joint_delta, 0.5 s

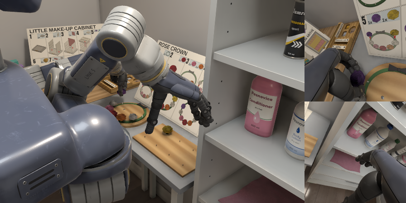R joints -62 97 23 127 -113 -111 -49, 300 -210 337, 0 0 -100, 91 -42 0, 96, tips 15 -12 123, 21 106 124, 4 106 125, -13 107 122, -28 104 102. L joints 40 74 -73 60 38 -74 54, 670 366 87, 0 0 -100, -81 -58 0, 33, tips 15 -20 124, 23 -68 125, 6 -69 125, -10 -43 56, -22 -42 51. Torso joints 521. Base. Camera -132 -530 678, 66 59 -48, 67 -75 0

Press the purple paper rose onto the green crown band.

R500500500500500500500500t500500500 L478481501448505518479485t500488497i500503500m500508497r500500500l501501501 B500500500
